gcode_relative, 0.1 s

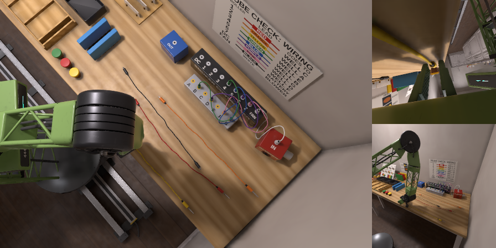R 466 76 8, -48 67 -57, -81 -58 0, 22. Camera 826 -223 1188, -1 17 -99, 99 -14 -3

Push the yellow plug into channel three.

G91 G1 X-0.1 Y0.8 Z-0.6 A0.0 B0.0 C0.0 S0.0
